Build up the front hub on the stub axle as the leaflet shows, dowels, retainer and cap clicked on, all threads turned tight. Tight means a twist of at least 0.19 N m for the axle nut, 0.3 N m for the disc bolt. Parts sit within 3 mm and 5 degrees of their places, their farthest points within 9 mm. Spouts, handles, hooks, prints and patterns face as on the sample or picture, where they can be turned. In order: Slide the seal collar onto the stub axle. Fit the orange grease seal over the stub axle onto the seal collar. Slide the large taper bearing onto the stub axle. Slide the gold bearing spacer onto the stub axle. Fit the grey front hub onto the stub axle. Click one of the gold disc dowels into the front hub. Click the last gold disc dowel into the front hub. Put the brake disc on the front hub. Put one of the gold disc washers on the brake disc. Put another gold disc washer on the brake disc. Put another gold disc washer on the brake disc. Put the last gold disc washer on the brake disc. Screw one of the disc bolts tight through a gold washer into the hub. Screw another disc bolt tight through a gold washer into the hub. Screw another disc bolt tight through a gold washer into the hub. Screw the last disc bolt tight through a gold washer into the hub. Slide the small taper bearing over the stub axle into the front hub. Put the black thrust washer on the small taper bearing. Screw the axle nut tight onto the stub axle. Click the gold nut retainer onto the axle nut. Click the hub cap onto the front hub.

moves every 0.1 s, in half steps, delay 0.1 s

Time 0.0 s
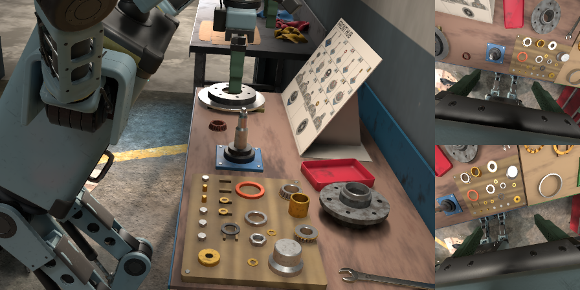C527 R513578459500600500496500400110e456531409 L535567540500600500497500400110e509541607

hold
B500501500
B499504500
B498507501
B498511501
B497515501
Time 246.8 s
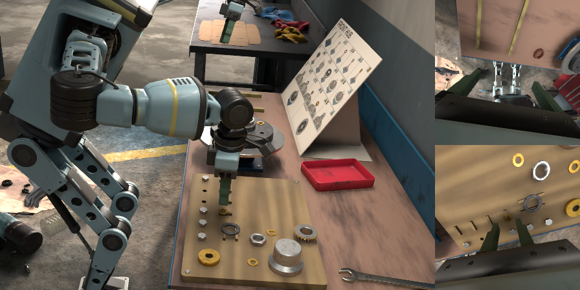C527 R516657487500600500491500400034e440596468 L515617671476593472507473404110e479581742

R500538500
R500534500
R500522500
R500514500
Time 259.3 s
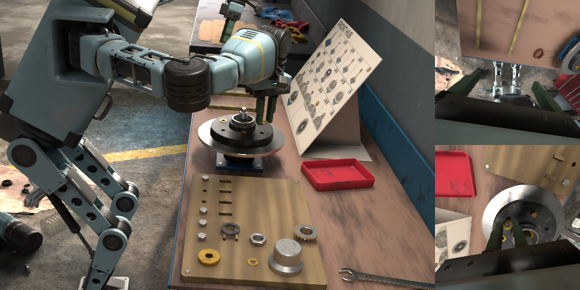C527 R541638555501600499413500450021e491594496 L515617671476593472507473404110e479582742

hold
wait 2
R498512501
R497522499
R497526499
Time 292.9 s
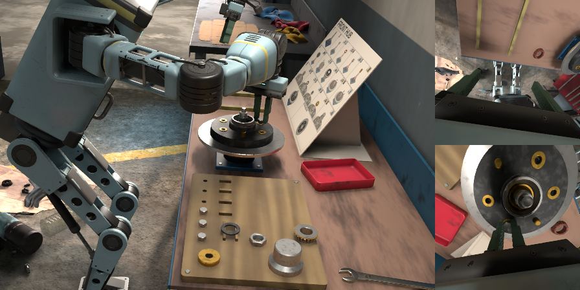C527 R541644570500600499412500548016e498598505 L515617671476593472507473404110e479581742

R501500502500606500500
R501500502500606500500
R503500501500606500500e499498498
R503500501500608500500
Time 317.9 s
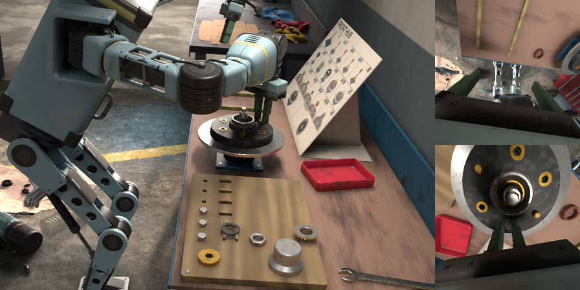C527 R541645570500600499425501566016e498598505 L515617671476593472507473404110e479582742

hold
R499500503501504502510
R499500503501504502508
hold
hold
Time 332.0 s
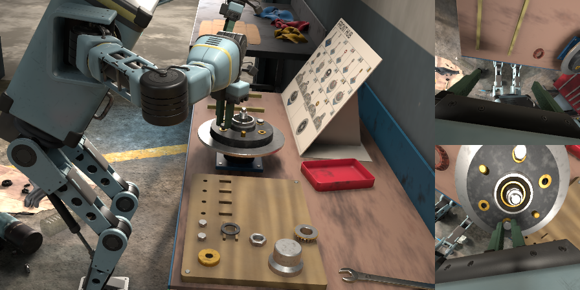C527 R514643555501600499580499440016e480598486 L515617671476593472507473404110e479581742

R500502500500542500500
R500502500500584500500e500496500
R500502500500600500500
R500502500500604500500
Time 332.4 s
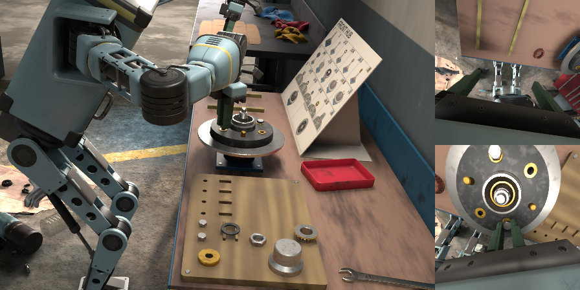C527 R514643555501600499551499414016e480597486 L515617671476593472507473404110e479581742

R500502500500602500500
R500502500500602500500e500498500
R500502500500602500500
R500502500500602500500
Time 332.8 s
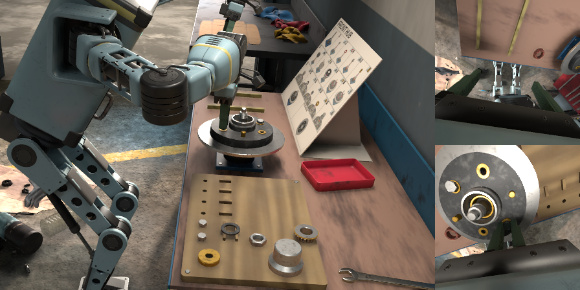C527 R514643555501600499476499403016e480597486 L515616671476593472507473404110e479581742

R500502500500602500500
R500502500500602500500e500496500
R500502500500602500500
R500502500500602500500
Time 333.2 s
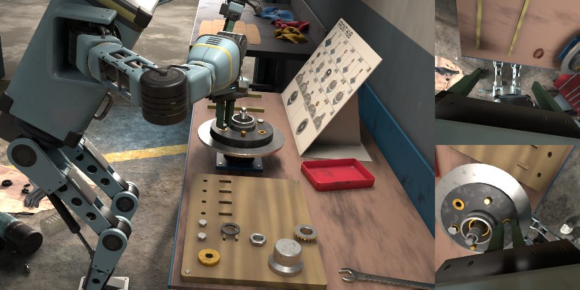C527 R514643555500600499415500447016e480597486 L515617671476593472507473404110e479581742

R500502500500602500500
R500502500500600500500e500496500
R500502500500600500500
R500502500500602500500
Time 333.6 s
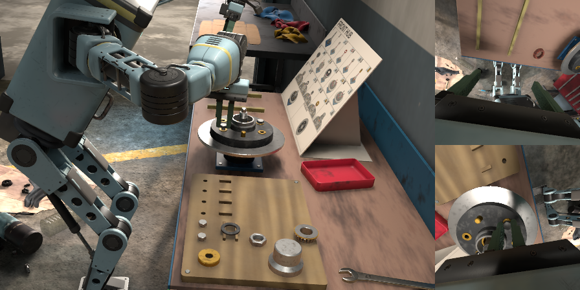C527 R514643555500600499402500521016e480597486 L515617671476593472507473404110e479581742

R500502500500602500500
R500502500500602500500
R500502500500602500500e500496500
R500502500500602500500
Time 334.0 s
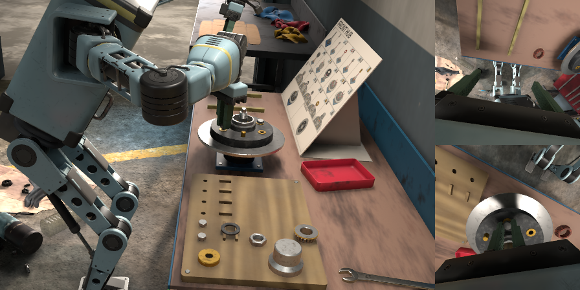C527 R514643555500600499445501583016e480598485 L515617671476593472507473404110e479581742

R500500500500602500500
R500500500500602500500
R500500500500602500500e500496500
R499500498500600500500
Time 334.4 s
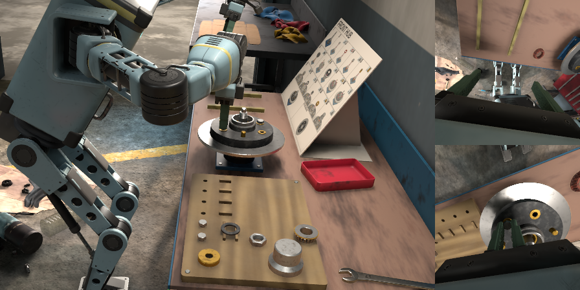C527 R514643555500600499518500598016e480597485 L515617671476593472507473404110e479582742

R501500497500600500500
R501500497500602500500
R501500497500602500500e497496497
R501500497500602500500
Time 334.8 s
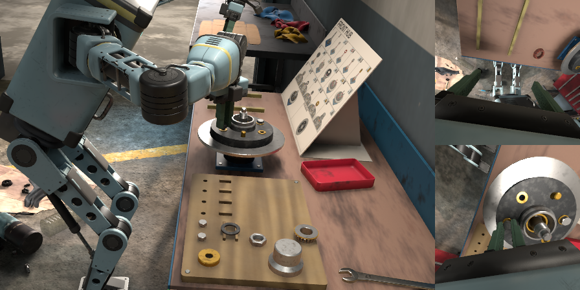C527 R514644555500600500581500558016e480597485 L515617671476593472507473404110e479582743

R501500497500602500500
R501500497500596500500
R501500497500560500500
hold
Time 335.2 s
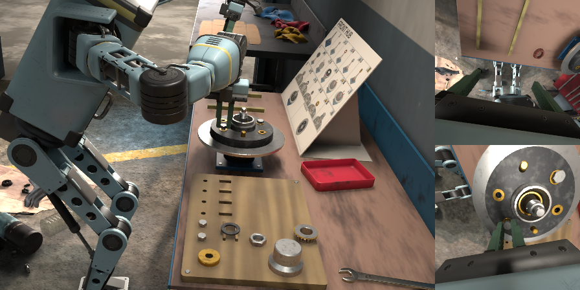C527 R514644555500600500600500491016e480597485 L515617671476593472507473404110e478581742

hold
R501500497500500500500
R501500497500500500510
R501500497500500500508
hold
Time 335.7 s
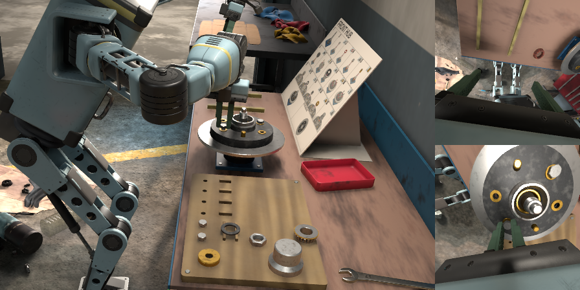C527 R514644555500600500599500487018e480597485 L515617671476593472507473404110e478581742

hold
R498500501500492500500
R500500500500454500500e499494498
R500500500500414500500
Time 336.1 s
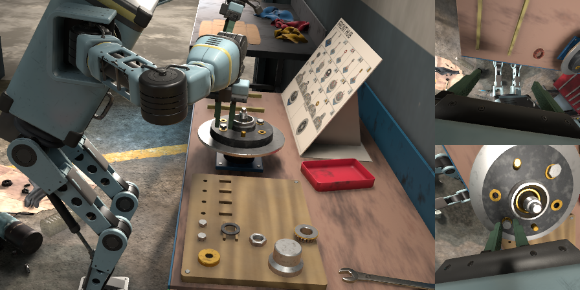C527 R514644555500600500599500489024e480597485 L515617671476593472507473404110e478581742

R500498500500398500500
R501500502500394500500
R501500502502394499500e501498502
R500500500500394500500
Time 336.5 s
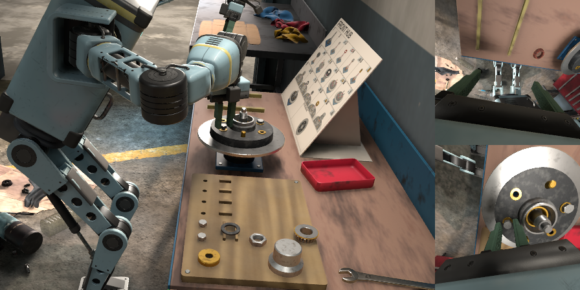C527 R514644555500600500582500557024e480597485 L515616671476593472507473404110e479582742

R499500498499394498500
R500500500500394500500
R500500500500394500500e500496500
R500500500500394500500
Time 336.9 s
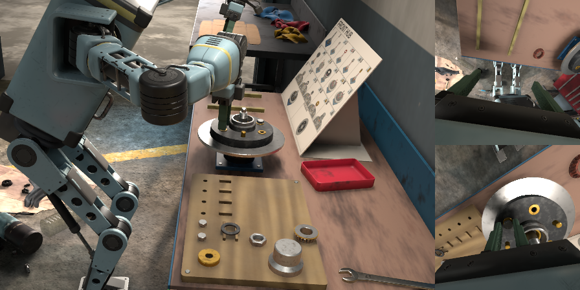C527 R514643555500600500516500599024e480597485 L515617671476593472507473404110e479581742

R500500500500394500500
R500500500500392500500
R500500500500392500500e499498498
R500500500500394500500
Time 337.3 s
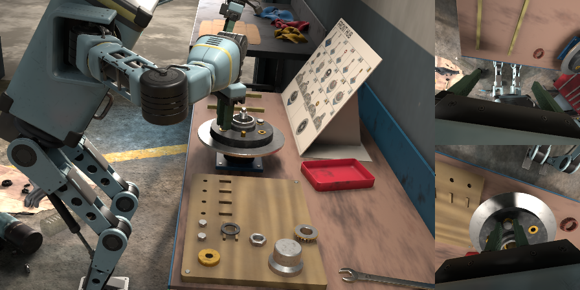C527 R514643555500600499440501580024e480597486 L515617671476593472507473404110e479581742

R500500500500394500500
R500500500500394500500
R499500498500394500500e497498497
R500500500500394500500
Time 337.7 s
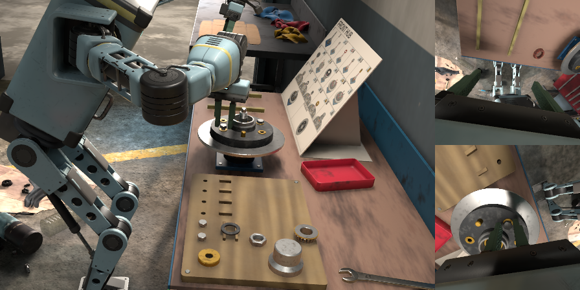C527 R514644555500600499401500512024e480598486 L515617671476593472507473404110e479581742

R500500500500394500500
R500502500500394500500
R500500500500394500500e500496500
R500500500500394500500
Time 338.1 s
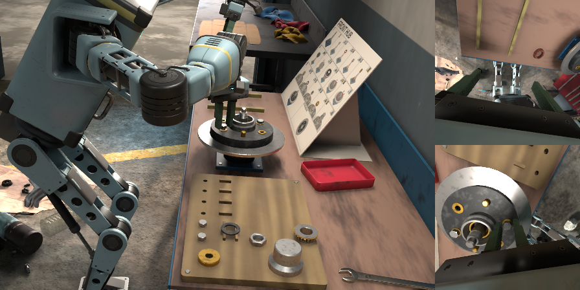C527 R514644555501600499422500437024e480598485 L515617671476593472507473404110e479581742

R500500500500394500500
R500500500500392500500
R500500500500392500500e500496500
R500500500500402500500
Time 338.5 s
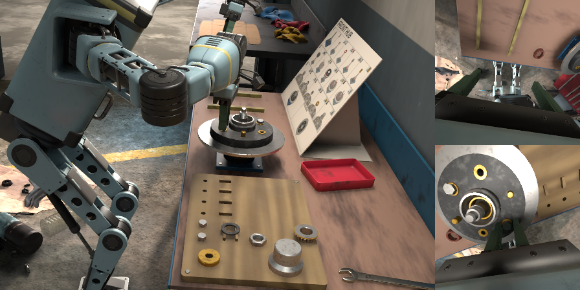C527 R514644555501600500492500400024e480598485 L515617671476593472507473404110e479581742

R500500500500440500500
R500500500500478500500
hold
R500500500500500500476
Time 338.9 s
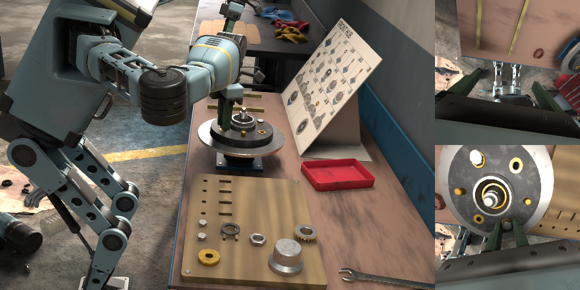C527 R514644555501600500539499408024e480598485 L515617671476593472507473404110e479582742

hold
hold
hold
R501500497498508501500
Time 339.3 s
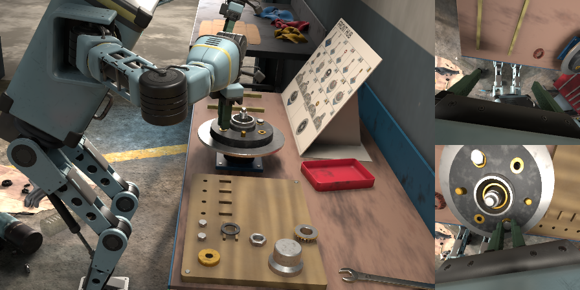C527 R514644555501600500539500408016e480598485 L515617671476593472507473404110e479582742

R501500497498546501500
R501500497500586500500
R501500497500604500500e501496502
R501500497500608500500
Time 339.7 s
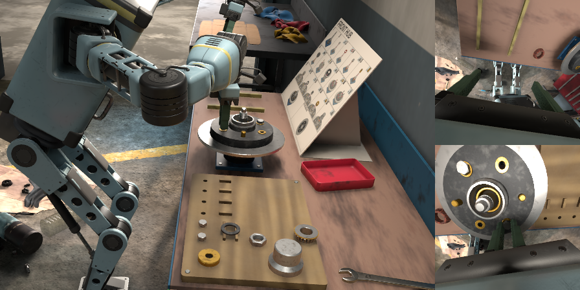C527 R514644555500600500507500400016e480598485 L515617671476593472507473404110e479582742

R501500497500608500500
R501500497498608501500
R501500497500608500500e501496502
R501500497500608500500
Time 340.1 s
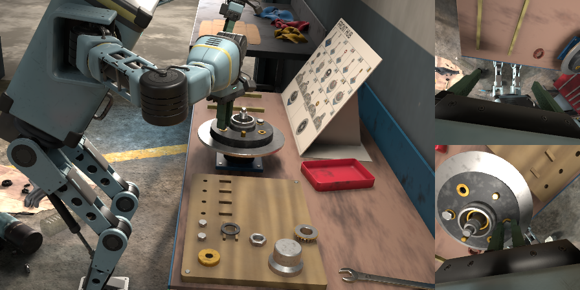C527 R514644555500600499433500425016e480598486 L515617671476593472507473404110e479582742

R501500497500608500500
R499500498500610500500
R499500498500610500500e501494502
R499500498500608500500
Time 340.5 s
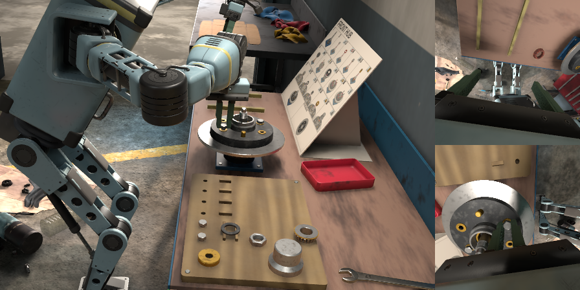C527 R514644555500600500400500497016e480598485 L515617671476593472507473404110e479581742

R499500498500608500500
R499500498501608502500
R499500498501608502500e501496502
R499500498500608500500
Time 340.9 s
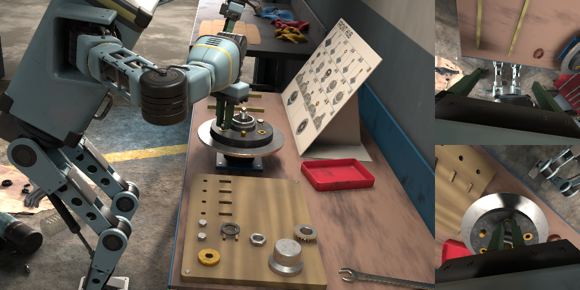C527 R514644555500600500429500570016e480598485 L515617671476593472507473404110e479582742

R499500498500608500500
R499500498501608502500
R499500498500606500500e501496502
R499500498500606500500
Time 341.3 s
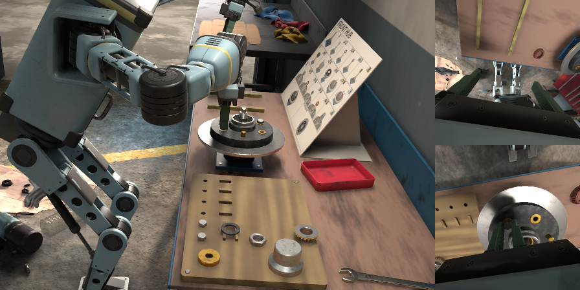C527 R514644555501600500501500600016e480598485 L515617671476593472507473404110e479582742

R499500498501608502500
R499500498501608502500
R499500498500608500500e501496502
R499500498500608500500
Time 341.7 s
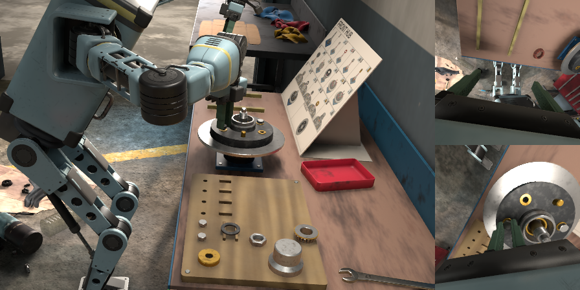C527 R514644555501600500573500568016e480597485 L515617671476593472507473404110e479581742

R499500498500608500500
R499500498500600500500
R499500498500562500500
hold
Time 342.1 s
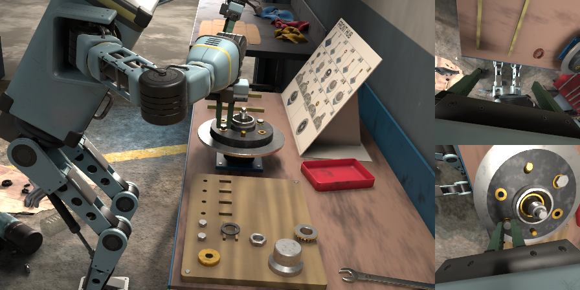C527 R514644555501600500600499496016e480597485 L515617671476593472507473404110e479581742

R499500498500504500500
hold
hold
R499500498500498500510
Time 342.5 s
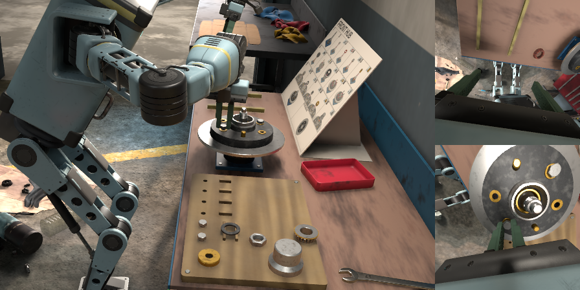C527 R514644555501600500599499486016e480598485 L515617671476593472507473404110e479581742

R499500498500498500508
hold
hold
R501500502500492500500e503492503
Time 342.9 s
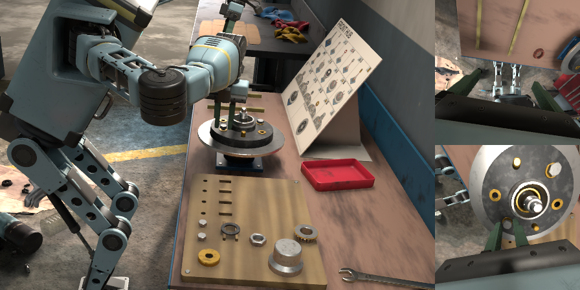C527 R514644555501600500599499487024e479598485 L515617671476593472507473404110e479581742

R501500502500456500500e503492503
R500500500500416500500
R500500500500398500500
R500500500500394500500
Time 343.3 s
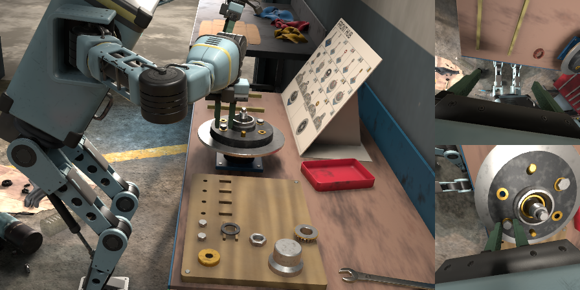C527 R514644555501600500598499520024e480597485 L515617671476593472507473404110e479582742

R500498500500394500500e500496500
R500500500500394500500
R500500500500394500500
R500500500500392500500
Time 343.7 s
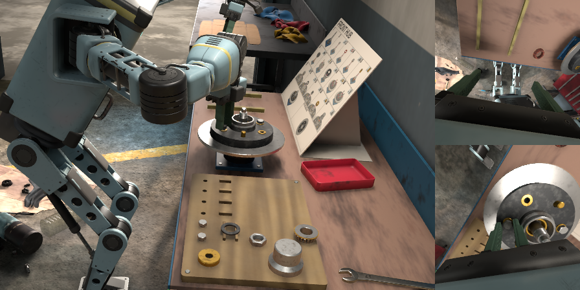C527 R514644555500600500554500584024e480597485 L515616671476593472507473404110e479581742

R502500499500392500500e499498498
R500500500500394500500
R500500500500394500500
R500500500500394500500
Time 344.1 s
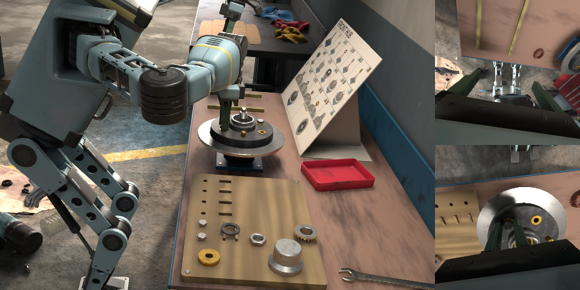C527 R514644555500600500477500597024e480597485 L515617671476593472507473404110e479582742

R500500500500394500500e500496500
R500500500500394500500
R500500500502394499500
R500502500502394499500
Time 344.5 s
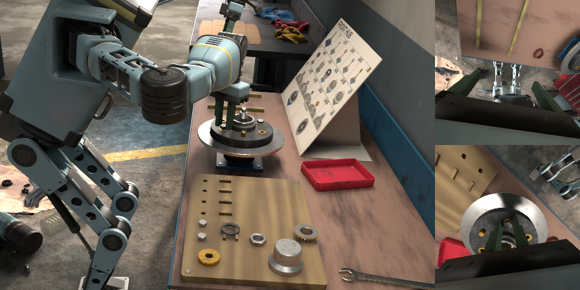C527 R514644555500600499414500551024e480597485 L515616671476593472507473404110e479581742

R499500498500394500500e500496500
R500500500500394500500
R500500500500394500500
R500500500500394500500
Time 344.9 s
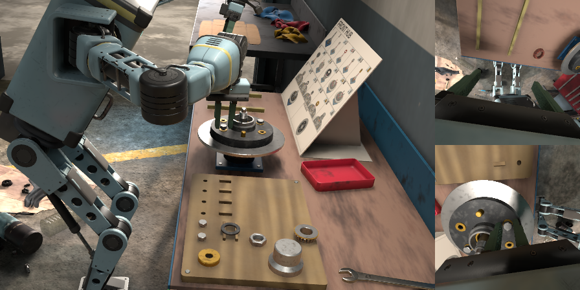C527 R514644555500600499404500473024e480597485 L515617671476593472507473404110e479582742

R500500500500392500500e500496500
R500500500500392500500
R500500500500394500500
R500500500500394500500
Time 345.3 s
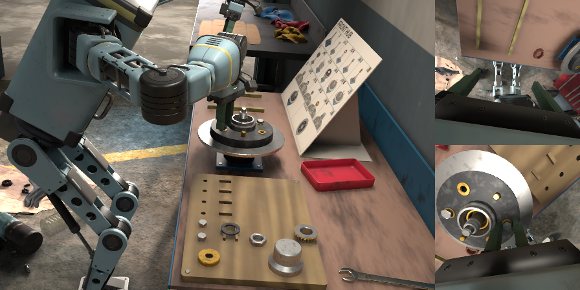C527 R514644555500600499453499412024e480597485 L515616671476593472507473404110e479581742

R500500500500394500500
R500500500500402500500e499496498
R500500500500438500500
hold
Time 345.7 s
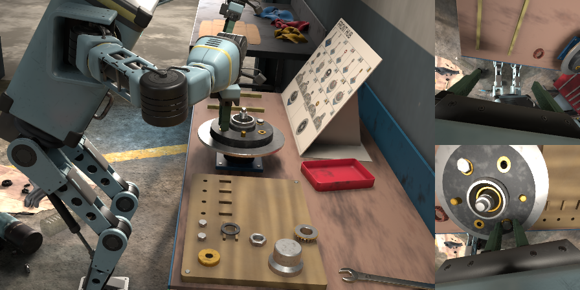C527 R514644555500600499529499404024e480598485 L515617671476593472507473404110e479581742

hold
R500500500500500500476
hold
hold
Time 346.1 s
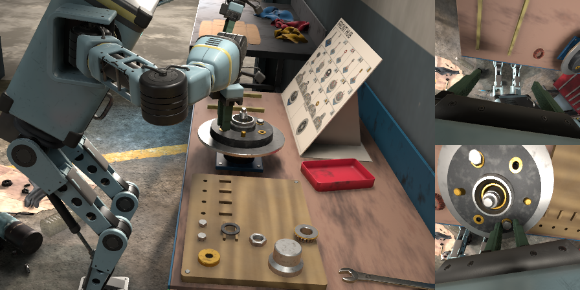C527 R514644555500600499538499408019e480597485 L515617671476593472507473404110e479582742

hold
R501500497500508500500
R501500497500546500500
R501500497500586500500
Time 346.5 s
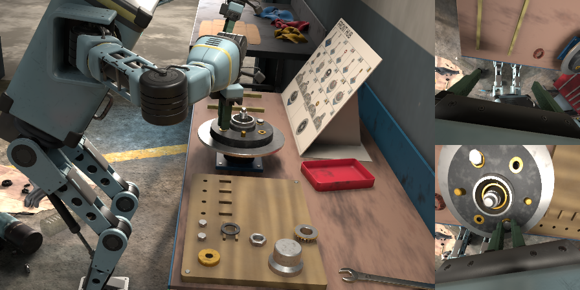C527 R514644555500600500536500407016e480597485 L515617671476593472507473404110e479582742

R501500497500602500500
R501500497500606500500e501494502
R501500497500608500500
R501500497500608500500
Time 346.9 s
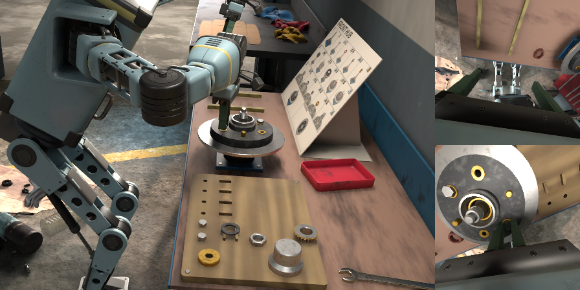C527 R514644555500600500468500405016e480598485 L515617671476593472507473404110e479582742

R501500497500608500500
R501500497500608500500
R501500497500608500500e501494502
R501500497500608500500
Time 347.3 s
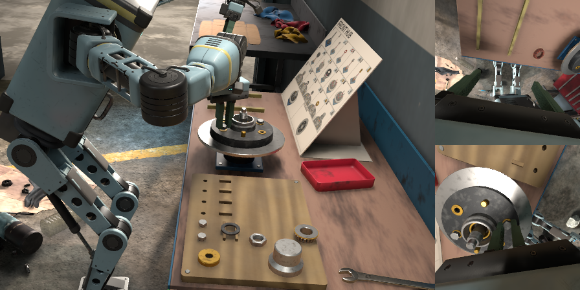C527 R514644555500600500409500458016e480598485 L515617671476593472507473404110e479582742

R499500498500608500500
R499500498500608500500
R499500498500608500500e501496502
R499500498500608500500
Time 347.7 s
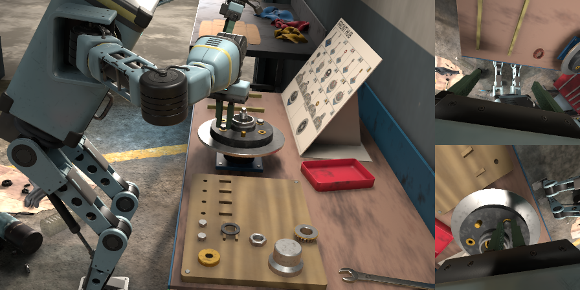C527 R514644555501600500407501536016e480598485 L515617671476593472507473404110e479581742

R499500498501608502500
R499500498501608502500
R499500498500608500500e500496500
R499500498500608500500
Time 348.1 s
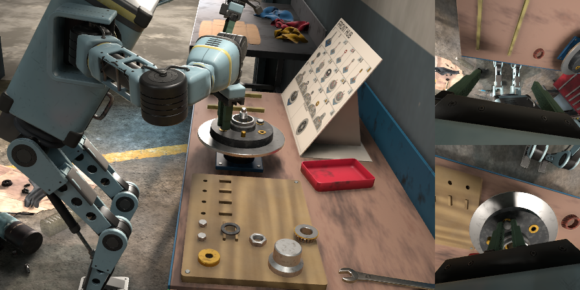C527 R514644555500600500462500592016e480598485 L515617671476593472507473404110e479581742

R499500498501606502500
R499500498500606500500
R499500498500608500500e501496502
R499500498500608500500
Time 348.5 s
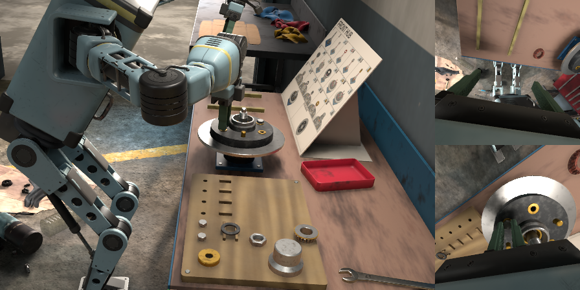C527 R514644555501600500540500592016e480598485 L515617671476593472507473404110e479582742

R499500498500606500500
R499500498501606502500
R500500500500606500500e500496500
R500500500500598500500
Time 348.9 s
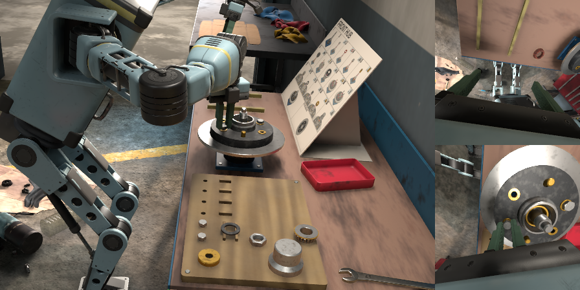C527 R514644555501600500594500534016e480598485 L515617671476593472507473404110e479582742

R500500500500562500500
hold
hold
R500500500500500500500
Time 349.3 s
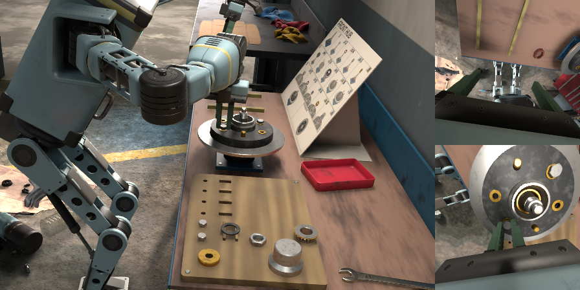C527 R514644555501600500599499487016e480597485 L515617671476593472507473404110e479581742

hold
R500500500500500500510
R500500500500500500508
R500500500500492500500
R500500500500454500500
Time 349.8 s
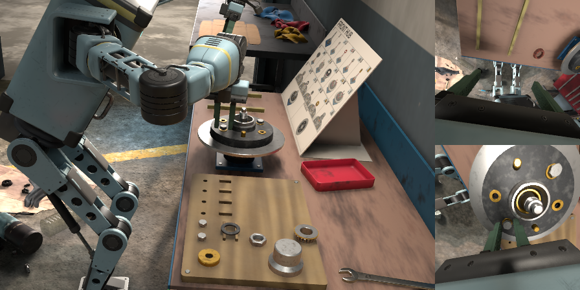C527 R514644555501600500599499487024e480597485 L515617671476593472507473404110e479581742

R500500500500416500500
R500500500500398500500e500496500
R500500500500394500500
R500500500500394500500
